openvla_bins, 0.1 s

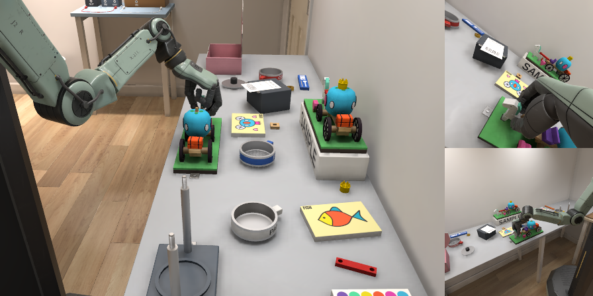R -57 -111 1205, 0 87 49, 100 5 -8, 10, tips 19 40 148, 31 68 150, 9 70 150, -13 51 67. Base. Camera 558, 0 -87 -49

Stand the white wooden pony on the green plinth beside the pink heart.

128 130 129 128 129 128 0 128 128 128 128 128 128 128 128 128 128 128 128 128 128 128
